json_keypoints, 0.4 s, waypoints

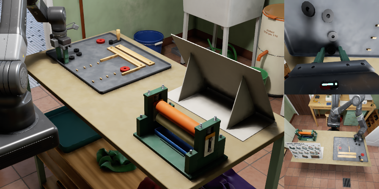R 451 402 19, 0 0 -100, 14 -99 0, 45. Base. Camera -288 -1275 890, 50 70 -51, 81 -59 -1
{"arm": {"points": [450.7, 401.8, 139.4, 446.2, 433.9, 19.4, 455.6, 369.4, 19.5]}, "base": [0.0, 0.0, 0.000]}

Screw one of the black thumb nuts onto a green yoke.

{"arm": {"points": [451.1, 402.3, 139.2, 449.6, 411.8, 19.1, 452.5, 391.8, 19.2]}, "base": [0.0, 0.1, 0.000]}
